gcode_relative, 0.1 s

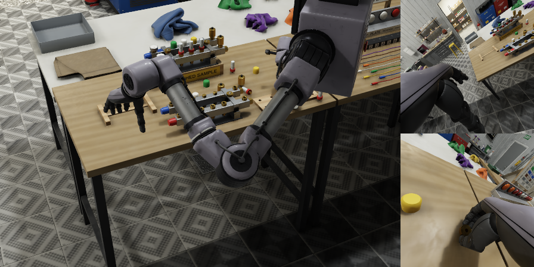R 283 -726 16, 0 0 -100, 9 -100 0, 23, tips 15 28 124, 22 65 125, 5 66 125, -11 40 64, -27 38 57. L 480 400 458, 0 0 -100, -82 57 0, 96, tips 15 12 123, 26 -105 124, 5 -106 125, -16 -106 122, -40 -102 103. Base. Camera -134 1454 1335, 29 -74 -61, -93 -36 -1

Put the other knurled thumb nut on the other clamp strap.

T1 G91 G1 X0.1 Y0.2 Z5.4 A0.0 B0.0 C0.0 S8.0
T1 M100 (ring) 0.0 0.0 -1.0
T1 M100 (little) -0.1 0.0 -1.7
